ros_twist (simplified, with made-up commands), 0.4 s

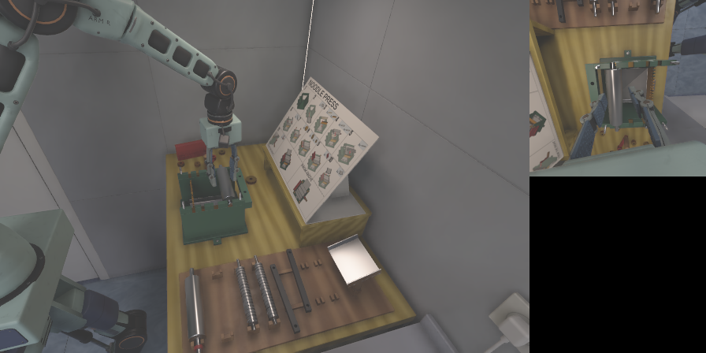R 486 246 183, -1 0 -100, -98 -21 1, 50. Base. Camera 406 -412 700, 24 75 -62, 96 -27 4

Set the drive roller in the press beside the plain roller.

twist: {linear: {x: -0.058, y: -0.147, z: 0.018}, angular: {x: 0.04, y: 0.06, z: 1.46}}
gripper: {position: 0.051}
cmd_vel: {linear: {x: 0.000, y: 0.000}, angular: {z: 0.000}}
